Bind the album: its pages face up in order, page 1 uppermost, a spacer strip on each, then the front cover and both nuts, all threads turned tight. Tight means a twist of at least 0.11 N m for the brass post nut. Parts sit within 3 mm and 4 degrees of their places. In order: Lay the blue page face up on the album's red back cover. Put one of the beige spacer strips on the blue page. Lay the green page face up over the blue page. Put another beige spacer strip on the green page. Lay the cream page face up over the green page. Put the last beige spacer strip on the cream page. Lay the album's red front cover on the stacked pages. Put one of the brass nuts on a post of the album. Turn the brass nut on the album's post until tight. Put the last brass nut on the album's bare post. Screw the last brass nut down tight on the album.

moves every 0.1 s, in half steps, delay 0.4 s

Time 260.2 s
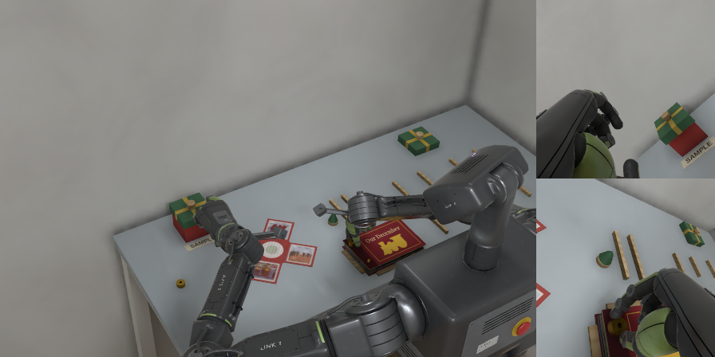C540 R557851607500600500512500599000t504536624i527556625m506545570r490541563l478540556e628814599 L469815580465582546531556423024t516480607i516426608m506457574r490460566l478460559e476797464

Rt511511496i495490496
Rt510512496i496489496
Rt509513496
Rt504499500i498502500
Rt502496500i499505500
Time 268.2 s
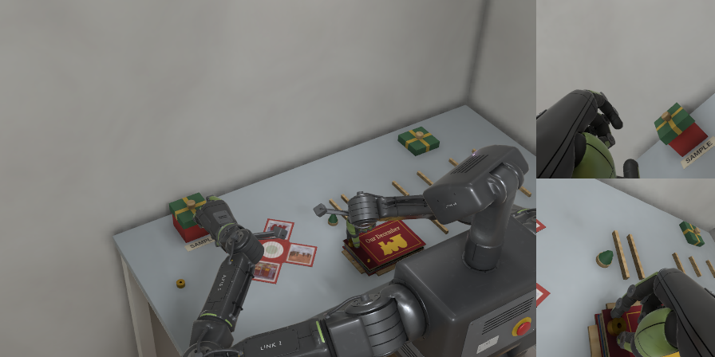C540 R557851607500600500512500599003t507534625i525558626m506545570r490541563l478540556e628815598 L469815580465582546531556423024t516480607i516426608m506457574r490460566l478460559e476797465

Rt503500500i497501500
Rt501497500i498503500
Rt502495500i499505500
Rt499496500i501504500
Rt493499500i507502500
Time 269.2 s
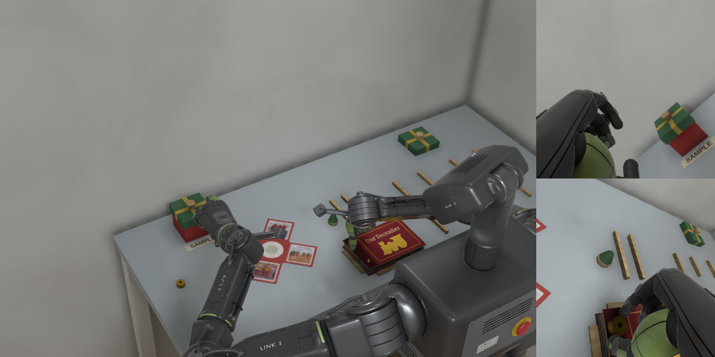C540 R557851607500600500512500599014t511526625i520566626m506545570r490541563l478540556e628815598 L469815580465582546531556423024t516480607i516426608m506457574r490460566l478460559e476797464

Rt510512499i493488497
Rt510506500i495491498
Rt510506499i496492497
Rt510506498i495492496
Rt510507498i494491496
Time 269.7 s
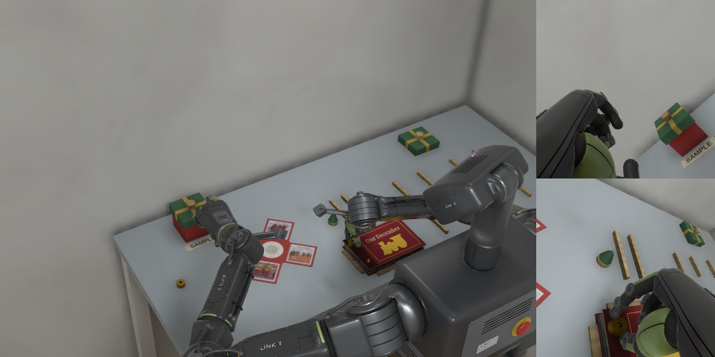C540 R557851607500600500512500599000t503537624i528556626m506545570r490541563l478540556e628814598 L469815580465582546531556423024t516480607i516426608m506457574r490460566l478460559e476797464

Rt511508497i494491496
Rt511510497i495490496
Rt511511496i496490496
Rt510512496i497489496
Rt509513496
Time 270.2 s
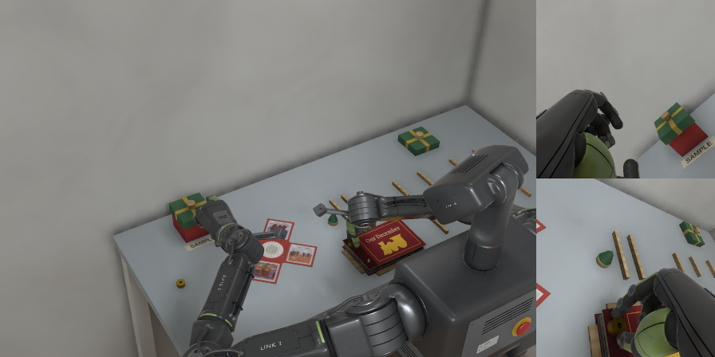C540 R557851607500600500512500599004t507533624i523559626m506545570r490541563l478540556e628814598 L469815580465582546531556423024t516480607i516426608m506457574r490460566l478460559e476797465

Rt504499500i498502500
Rt502496500i498505500
Rt500496500i499505500
Rt496497500i504503500
Rt489501500i510499500
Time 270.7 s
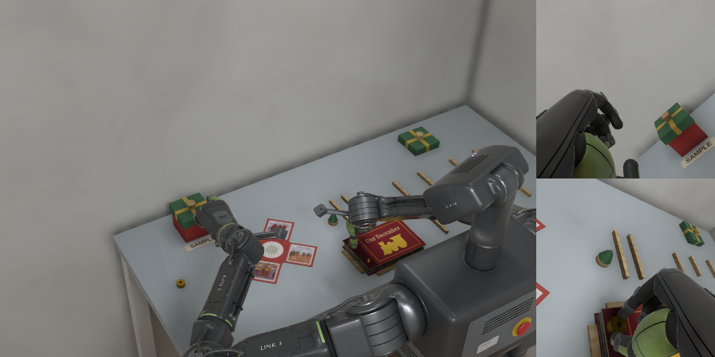C540 R557851607500600500512500599008t515530624i516561626m506545570r490541563l478540556e628815598 L469815580465582546531556423024t516480607i516426608m506457574r490460566l478460559e476797465

Rt486505500i514495500
Rt488508499i511493499
Rt497509499i504492499
Rt505511499i496490498
Rt510512499i493488497
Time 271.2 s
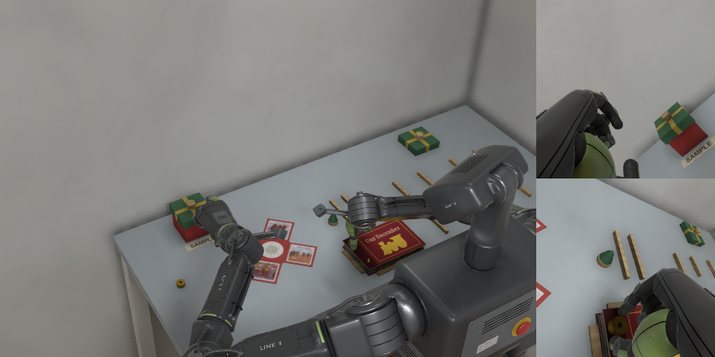C540 R557851607500600500512500599013t508527625i523565626m506545570r490541563l478540556e628815598 L469815580465582546531556423024t516480607i516426608m506457574r490460566l478460559e476797464

Rt511507500i494491497
hold
Rt511506499i495491497
Rt511507498i494491496
Rt511507497i493491495
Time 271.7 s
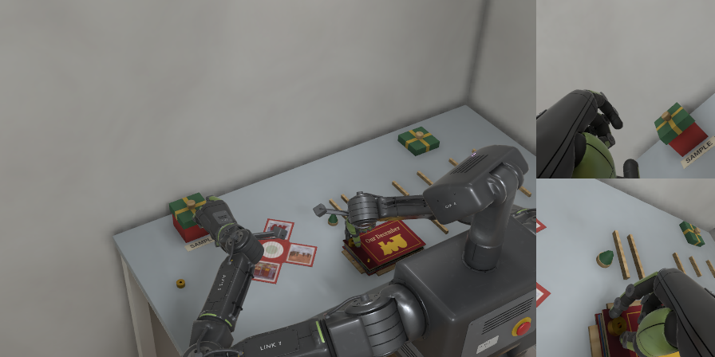C540 R557851607500600500512500599000t503537624i528556626m506545570r490541563l478540556e628815598 L469815580465582546531556423024t516480607i516426608m506457574r490460566l478460559e476797464

Rt512508496i494490495
Ri495489496
Rt511511496i496489496
hold
Rt506498500i498502500
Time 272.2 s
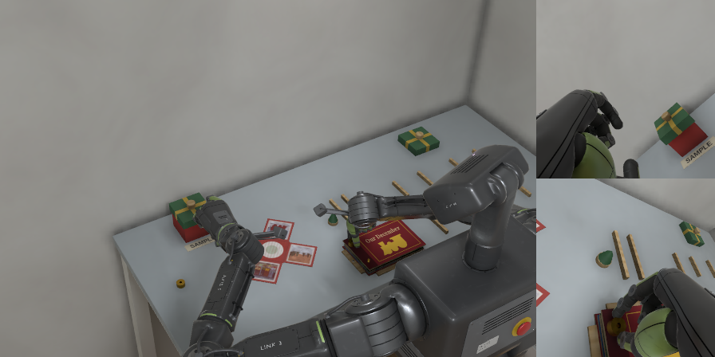C540 R557851607500600500512500599003t506534624i523559626m506545570r490541563l478540556e628814599 L469815580465582546531556423024t516480607i516426608m506457574r490460566l478460559e476797464

Rt504495500i499505500
Rt504494500i499506500
Rt499497500i502504500
Rt492500500i508501500
Rt487504500i513496500
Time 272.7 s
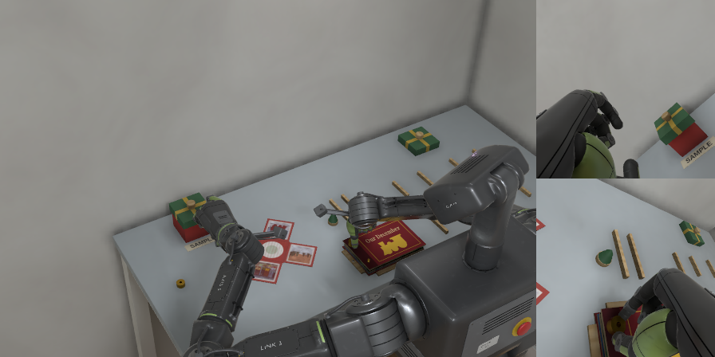C540 R557851607500600500512500599009t513530624i515562625m506545570r490541563l478540556e628815598 L469815580465582546531556423024t516480607i516426608m506457574r490460566l478460559e476797464

Rt487507500i513493500
Rt493508500i507492500
Rt501510500i499491499
Rt508512499i493488497
Rt510511498i493488496
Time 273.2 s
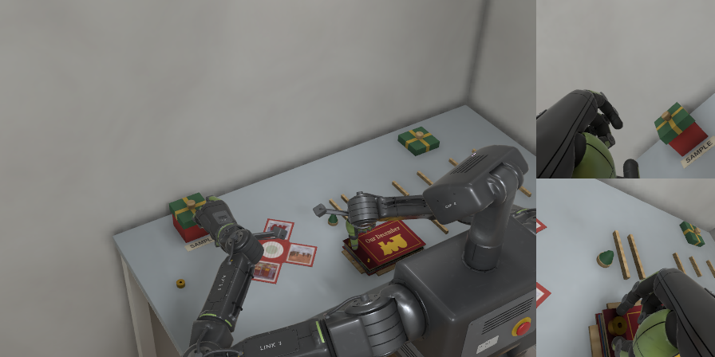C540 R557851607500600500512500599013t508527624i524565626m506545570r490541563l478540556e628815598 L469815580465582546531556423024t516480607i516426608m506457574r490460566l478460559e476797464

Rt510506499i494491497
Rt511505499
Ri495491496
Rt511507498i494491496
Rt512508497
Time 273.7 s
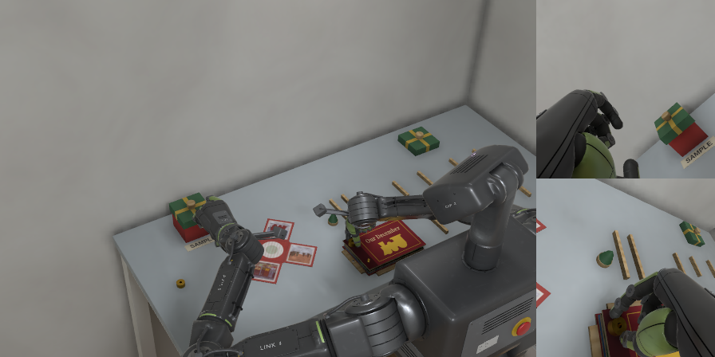C540 R557851607500600500512500599000t503538624i528557626m506545570r490541563l478540556e628815598 L469815580465582546531556423024t516480607i516426608m506457574r490460566l478460559e476797464

Rt513508497i495490496
Ri496489496
Rt512510497i497489496
hold
Rt506496500i498504500
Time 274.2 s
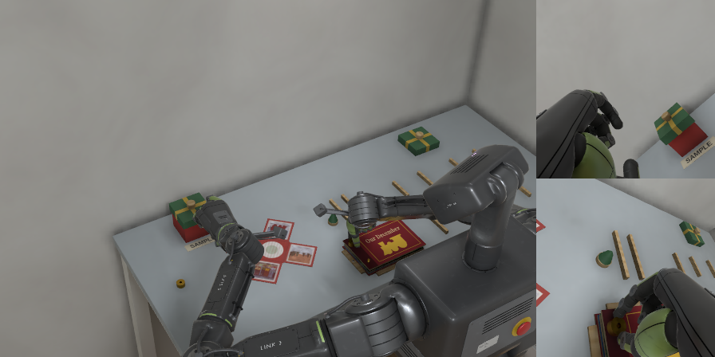C540 R557851607500600500512500599003t506534624i522559626m506545570r490541563l478540556e628815599 L469815580465582546531556423024t516480607i516426608m506457574r490460566l478460559e476797464

Rt505494500i498506500
Rt504494500i500506500
Rt496498500i505503500
Rt489502500i511498500
Rt486506500i513494500
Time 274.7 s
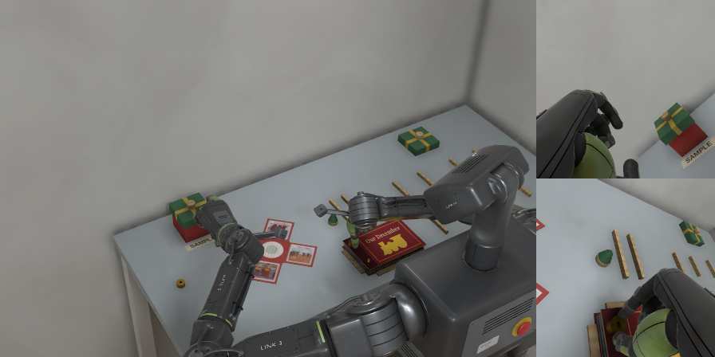C540 R557851607500600500512500599009t513530624i516562626m506545570r490541563l478540556e628815598 L469815580465582546531556423024t516480607i516426608m506457574r490460566l478460559e476797464

Rt490508500i509493500
Rt498509500i502492499
Rt506511499i496489497
Rt509512498i493488496
Rt510507499i494491497
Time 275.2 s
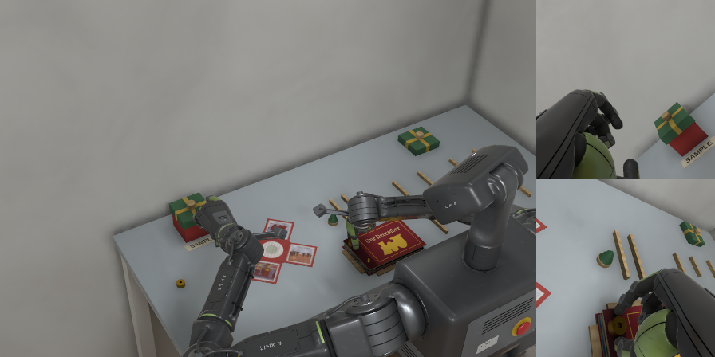C540 R557851607500600500512500599009t503530624i529562626m506545570r490541563l478540556e628815598 L469815580465582546531556423024t516480607i516426608m506457574r490460566l478460559e476797464

Rt510506499
Rt510506499i495491497
Rt511507498i495491496
Rt512507498i494491496
Rt512508497i494491496
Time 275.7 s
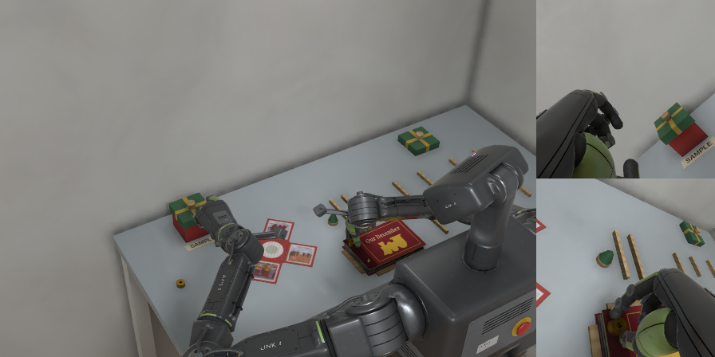C540 R557851607500600500512500599000t504536624i527557626m506545570r490541563l478540556e628815598 L469815580465582546531556423024t516480607i516426608m506457574r490460566l478460559e476797464

Rt513509497i495490496
R502500499i496489496
Rt512512497
Rt507511497i499490497
Rt506504498i500497498
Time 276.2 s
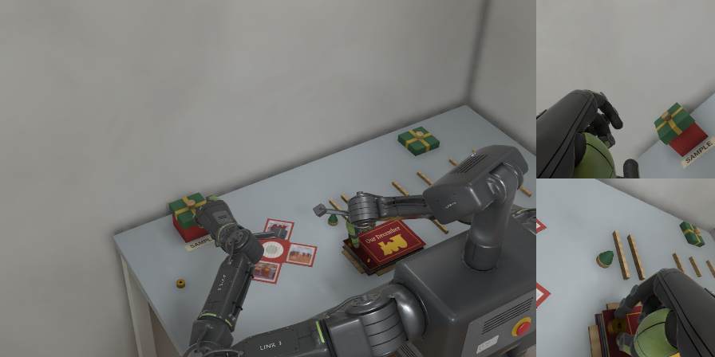C540 R557851607500600500512500599005t508532624i520560626m506545570r490541563l478540556e628814598 L469815580465582546531556423024t516480607i516426608m506457574r490460566l478460559e476797464

Rt505496500i499504500
Rt505495500i499506500
Rt502496500
hold
Rt499499500i501501500
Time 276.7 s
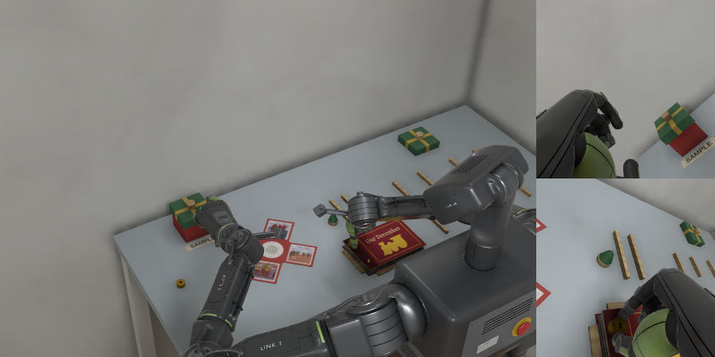C540 R557851607500600500512500599008t513530624i516561625m506545570r490541563l478540556e628815598 L469815580465582546531556423024t516480607i516426608m506457574r490460566l478460559e476797464

hold
Ri499500500m500500501
Rt500501501i499501500m500499504r500500502l500500502
Rr500499503
Rt500498500i500503500m500499503
Rl500500501
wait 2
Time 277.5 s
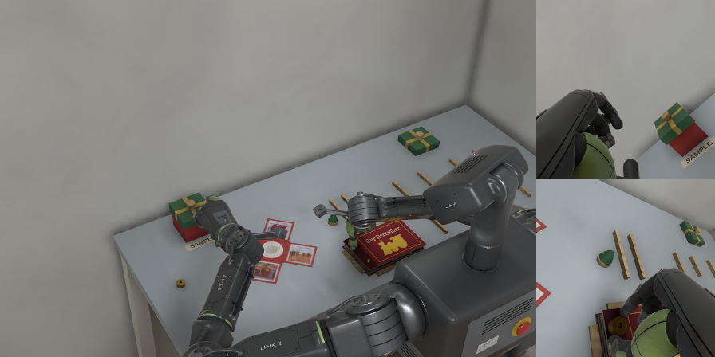C540 R557851607500600500512500599016t515525624i515567626m506544571r490541563l478540557e628815598 L469815580465582546531556423024t516480607i516426608m506457574r490460566l478460559e476797464

Rl501499501
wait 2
R502494499
R502488499
R502482501e498486508
R502482501e497480510
R504488499
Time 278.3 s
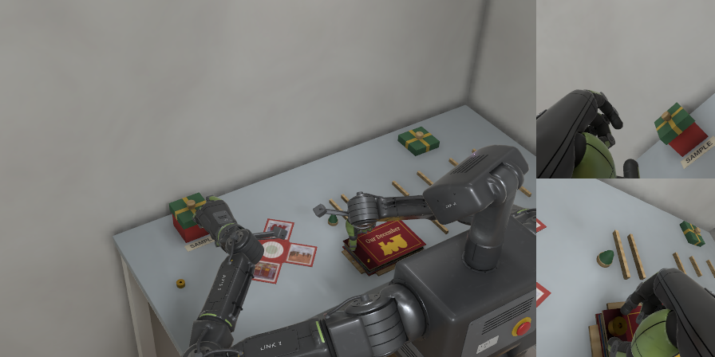C540 R557851607500600500512500599018t515523624i515570626m506543574r490540566l479539559e628815598 L469815580465582546531556423024t516480607i516426608m506457574r490460566l478460559e476797464

R504494499
hold
hold
Rt500499500i500502500
Rt499492502i501511502m499500509
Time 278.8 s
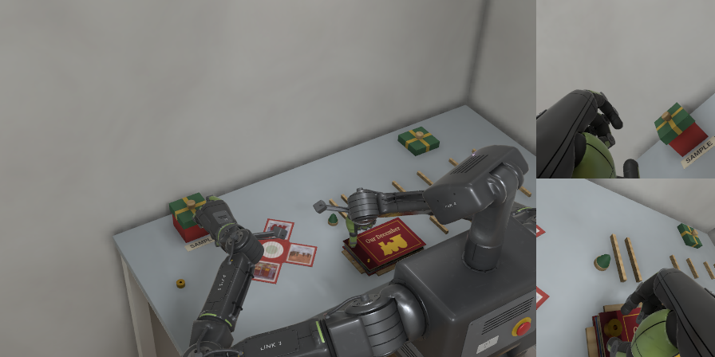C540 R557848607500600500512500599018t515523624i515570626m506543574r490540566l479539559e628812600 L469815580465582546531556423024t516480607i516426608m506457574r490460566l478460559e476797464

Rt499479502i501522501m498513533
Rt500471499i506528499m498542547
Rt501475497i504522497m500554537
Rt501484497i506513497m502543515
Rm502525501
Rm501512499
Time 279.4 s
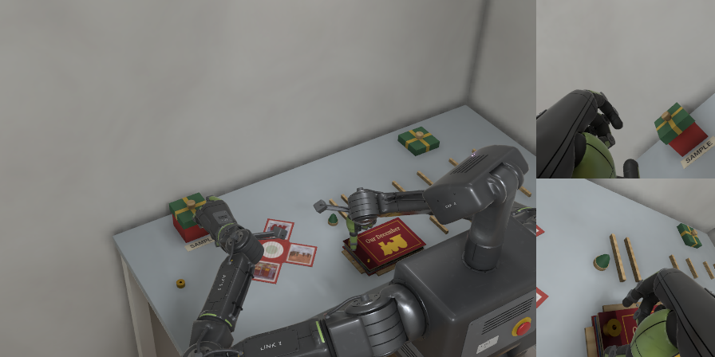C540 R557848607500600500512500599057t514503626i518593627m504558610r490540566l479539559e628812600 L469815580465582546531556423024t516480607i516426608m506457574r490460566l478460559e476797464

Ri501501500
R502498499502488501500t500512501i500484501m500487500
R502498499502468501500i500484501m500487500
R502498501499454502500t500514501i500488500m500488500
R504498501498448501500t499513500i500489500m500488500
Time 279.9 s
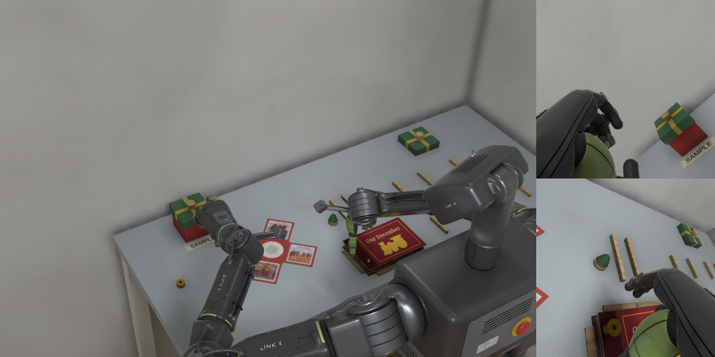C540 R557848607500600500512500599096t515488623i524606624m506606625r490540566l479539559e628812600 L469815580465582546531556423024t516480607i516426608m506457574r490460566l478460559e476797464

R504498499500448500500t500513500i500488500m500488500
R502498499500448500500t500512500i500488500m500488500e546480513
R502498499500450500500t500511500i500488500m500488500
R502496501499450502500t500510500i500495500m500488500
R502498499499448502500t500508500i500495500m500495500
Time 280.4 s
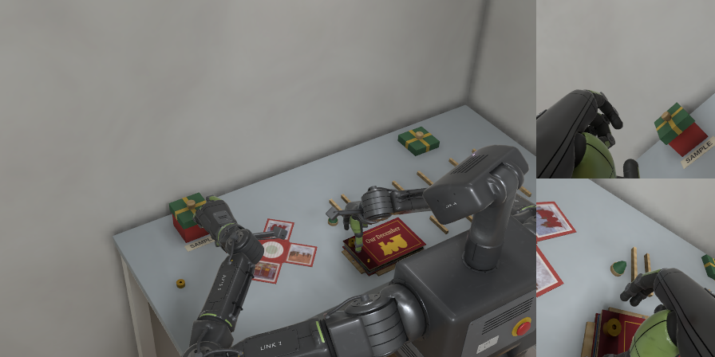C540 R557848607500600500477500597063t515507625i523584626m506586625r490540566l479539559e636810602 L469815580465582546531556423024t516480607i516426608m506457574r490460566l478460559e476797464

R504498501499448502500t500503500m500497500
R504498501500450500500t500499500i500499500
R504498501500450500500t500504499i500497499m500496499l500500499
R502498499499448502500t500501500i500499500m501500500l500500501
R502498501499450502500t500505499i500497499m500499499l500500499e524478505
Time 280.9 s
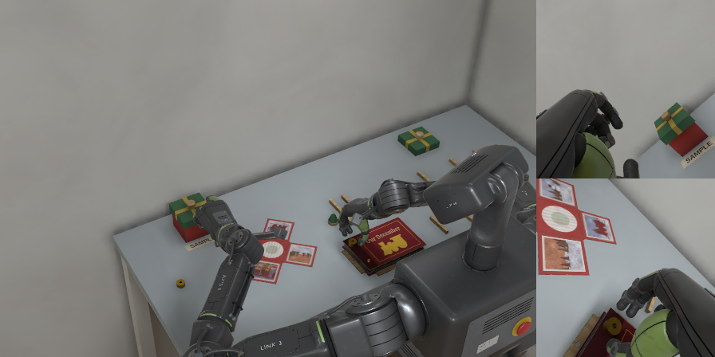C540 R557848607500600500430500572033t515523625i523570626m506571625r490540566l479539559e650805605 L469815580465582546531556423024t516480607i516426608m506457574r490460566l478460559e476797464

R502500501500462500500t500500501i500501500m500501500l500500501
R502502499500480500500
R501506496t500499500m500501501
R501508496
R501506498
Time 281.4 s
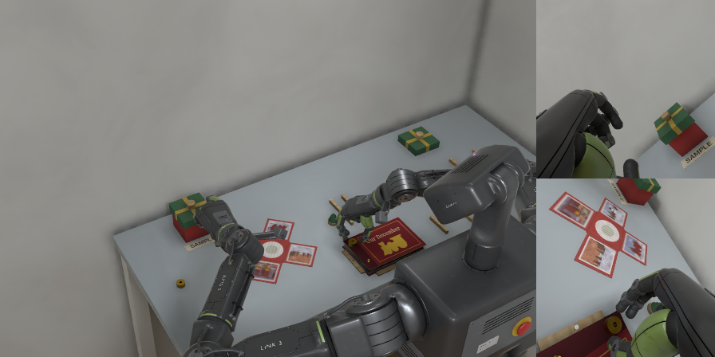C540 R557848608500600501406499535028t515526624i523568625m506569624r490540566l479539559e657800606 L469815580465582546531556423024t516480607i516426608m506457574r490460566l478460559e476797464

R501506498
R501506498
R501506496
hold
R501500498
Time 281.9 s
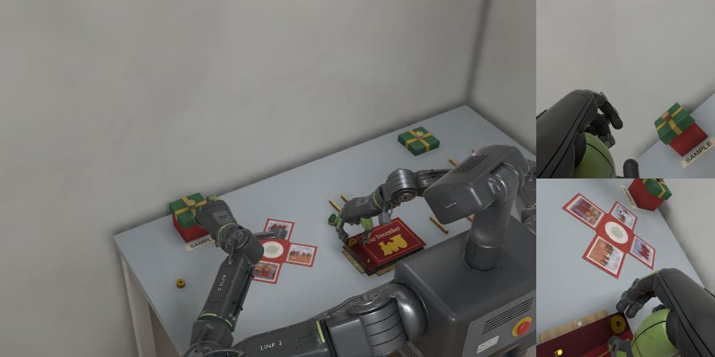C540 R557850607500600500405499532030t515525624i523569625m506570625r490540566l479539560e657801606 L469815580465582546531556423024t516480607i516426608m506457574r490460566l478460559e476797464

hold
hold
hold
Rt500504500i500496500m500495500
hold
Rt500504500i500496500m500495500
